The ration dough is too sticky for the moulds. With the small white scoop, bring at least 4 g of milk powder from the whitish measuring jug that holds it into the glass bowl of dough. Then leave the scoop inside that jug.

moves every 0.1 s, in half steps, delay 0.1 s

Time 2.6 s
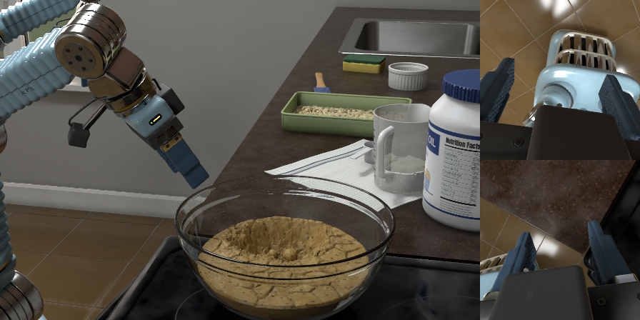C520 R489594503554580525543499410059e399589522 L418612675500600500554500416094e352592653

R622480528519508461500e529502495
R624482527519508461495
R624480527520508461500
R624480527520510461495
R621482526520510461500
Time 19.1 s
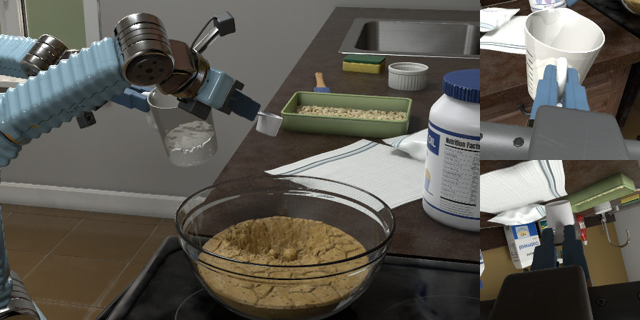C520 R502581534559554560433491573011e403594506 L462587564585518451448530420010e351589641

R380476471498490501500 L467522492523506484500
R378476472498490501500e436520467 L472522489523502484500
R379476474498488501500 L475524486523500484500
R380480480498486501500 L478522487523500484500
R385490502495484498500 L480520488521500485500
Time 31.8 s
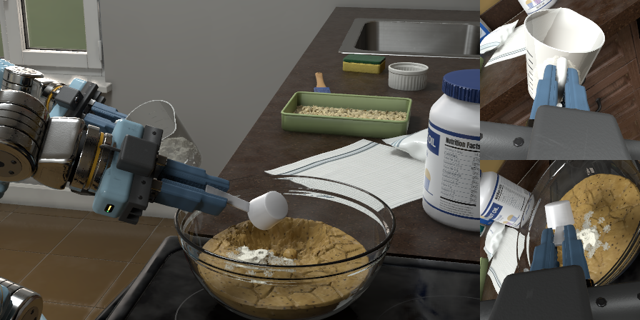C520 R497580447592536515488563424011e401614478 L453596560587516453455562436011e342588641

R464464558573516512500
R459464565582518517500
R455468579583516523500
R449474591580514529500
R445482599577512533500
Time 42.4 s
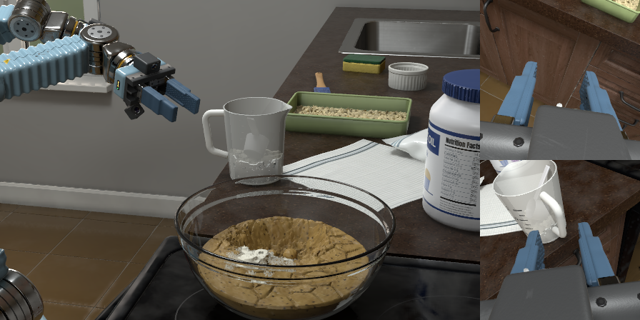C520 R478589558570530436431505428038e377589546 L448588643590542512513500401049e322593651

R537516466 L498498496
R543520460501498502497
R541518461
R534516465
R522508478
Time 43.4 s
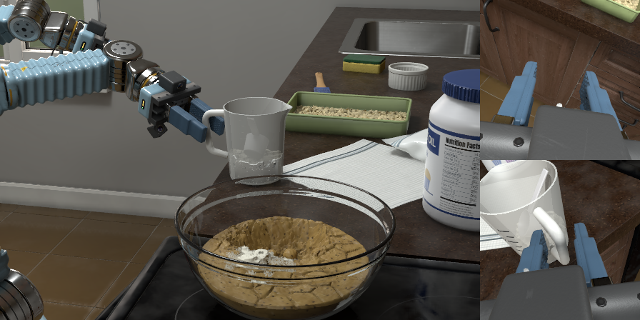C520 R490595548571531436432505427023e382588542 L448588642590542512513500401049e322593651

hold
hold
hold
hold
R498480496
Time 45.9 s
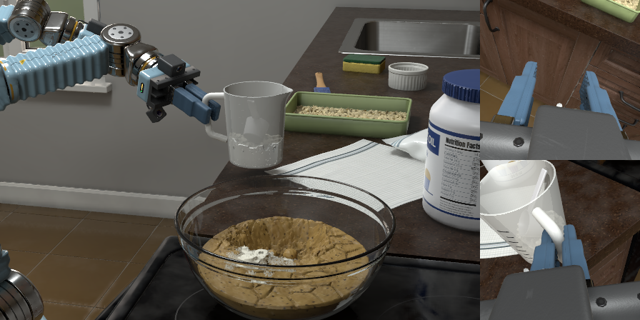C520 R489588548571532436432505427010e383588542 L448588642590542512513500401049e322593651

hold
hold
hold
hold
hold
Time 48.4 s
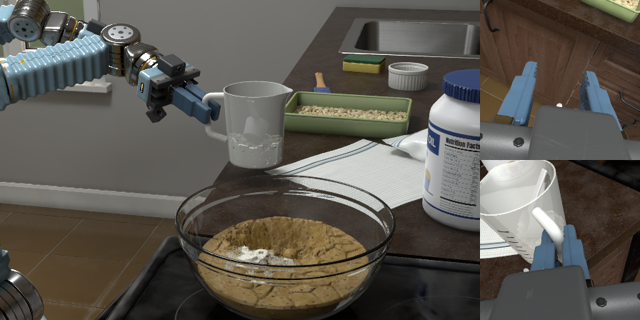C520 R489588548571532436432505427010e383588542 L448588642590542512513500401049e322593651

hold
hold
hold
hold
hold
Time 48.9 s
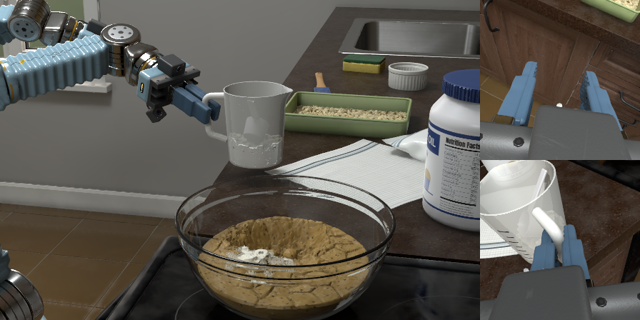C520 R489588548571532436432505427010e383588542 L448588642590542512513500401049e322593651

hold
hold
R516494487499492498500
R537492475499482498500
R562490458499472498500
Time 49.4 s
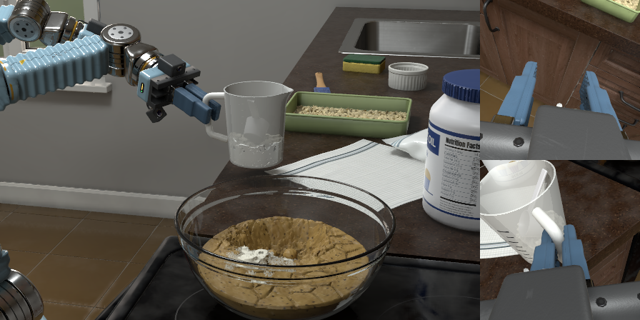C520 R490588547572531438433505426010e383588541 L448588642590542512513500401049e322593651

R575488449499466498500
R583488442499464498500
R585486442499462498500
R586486443501460497500
R587488447501458497500
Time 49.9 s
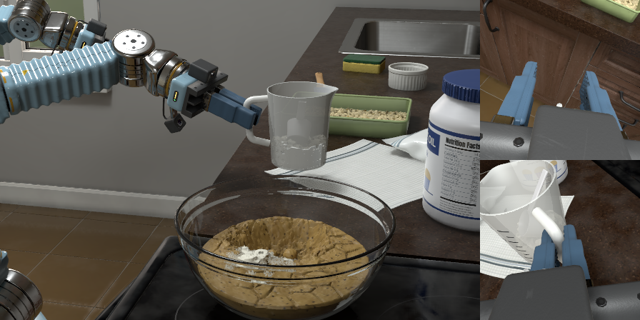C520 R509586536586532459456505410010e387588529 L448588642590542512513500401049e322593651

R586490452500458496500
R583494460498460496500
R580496468499460498500
R580500476501458497500
R578502481501458497500
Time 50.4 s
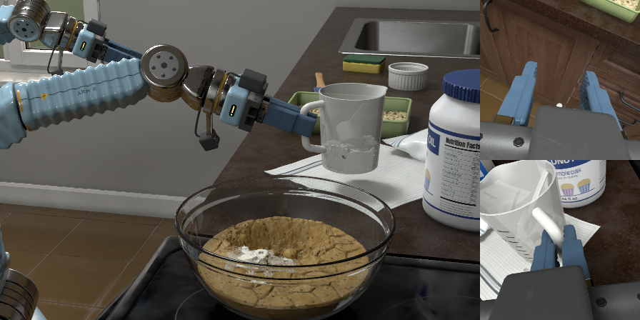C520 R530586525594532491489505401010e399590518 L448588642590542512513500401049e322593651

R575504485501460497500
R575504489499460498500
R572504491500460496500
R558510495500466496500
R542516494500476496500
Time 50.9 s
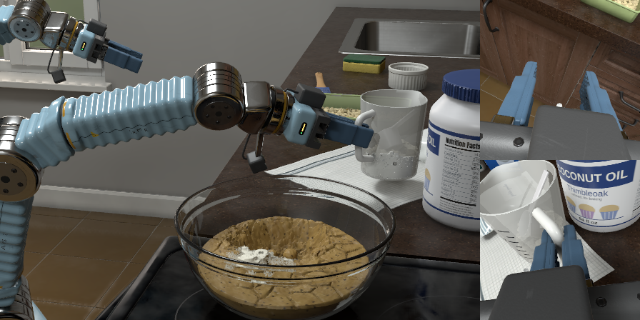C520 R551589521591532527527506404010e424595517 L448588642590542512513500401049e322593651

R521522498500486496500
R506522499
R496514502
R496504500501500502522
hold
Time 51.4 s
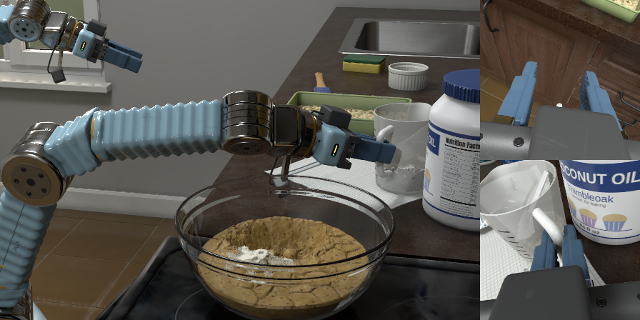C520 R555594521589530535535504407010e427596517 L448588642590542512513500401049e322593651

hold
hold
hold
R496496502
hold
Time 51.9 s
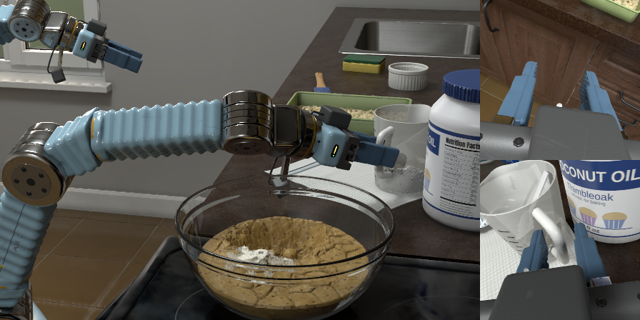C520 R555594521588531535535505407032e428597517 L448588642590542512513500401049e322593651

hold
hold
hold
hold
R499494503
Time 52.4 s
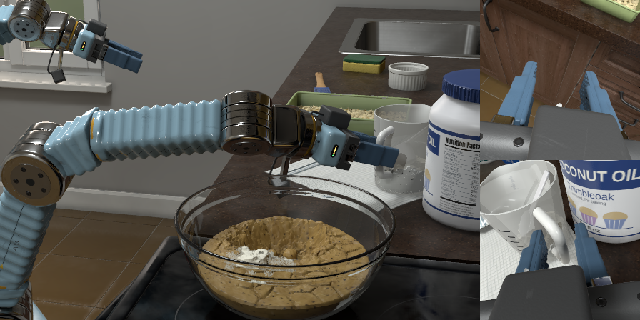C520 R555594521588531535535505407032e427596517 L448588642590542512513500401049e322593651

hold
hold
hold
hold
R493494499
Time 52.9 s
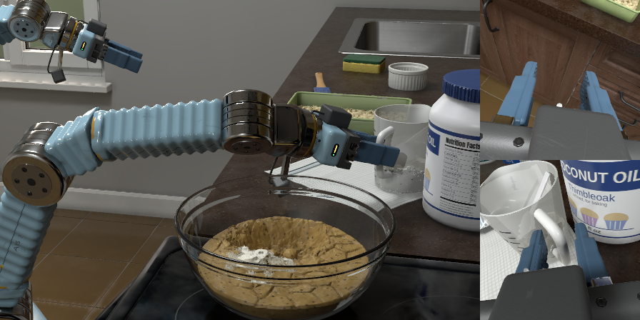C520 R555594521588531535535505407032e428597517 L448588642590542512513500401049e322593651

R477490494
R457482486500500500507
R434470475
R417458468500500500511
R411448466
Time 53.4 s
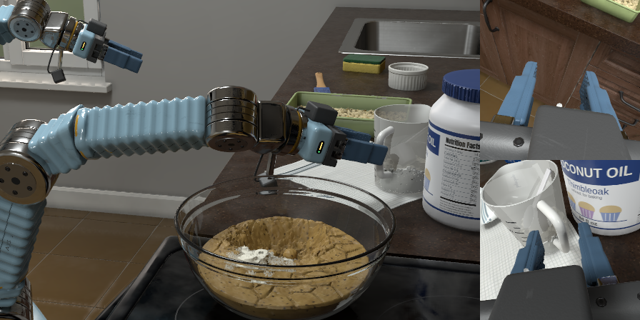C520 R548592519588531535535505407039e421595515 L448588642590542512513500401049e322593651

R419446469500500500504
R439454477
R459466485
R477480494
R490490498
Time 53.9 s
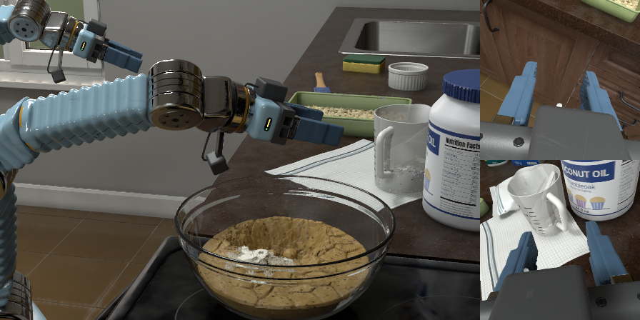C520 R532581512589531535535505406055e408593511 L448588642590542512513500401049e322593651

hold
hold
hold
hold
hold
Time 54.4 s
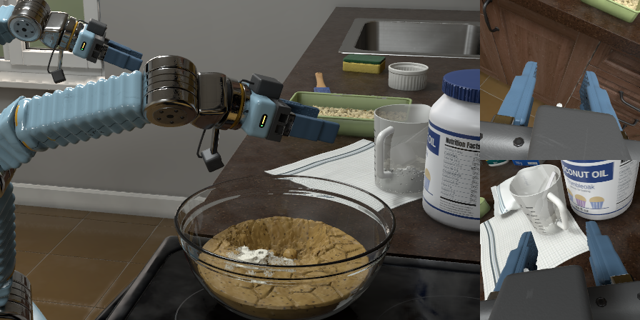C520 R531581512588531535535505406055e408593511 L448588642590542512513500401049e322593651

hold
hold
hold
hold
hold
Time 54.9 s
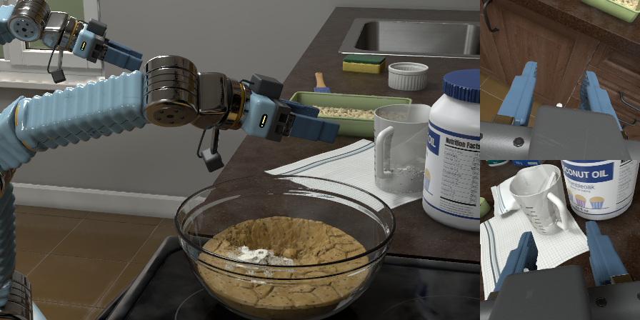C520 R531581512588531535535505406055e408593511 L448588642590542512513500401049e322593651

hold
hold
hold
hold
hold
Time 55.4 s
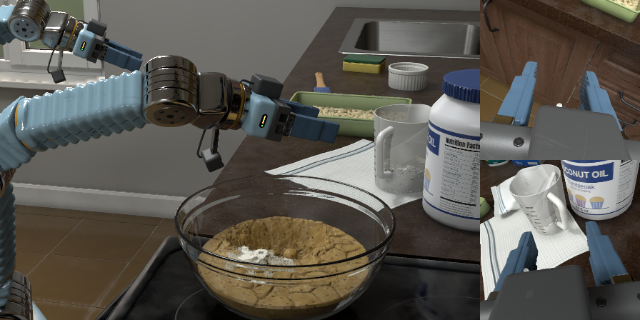C520 R531581512588531535535505406055e408593511 L448588642590542512513500401049e322593651

done
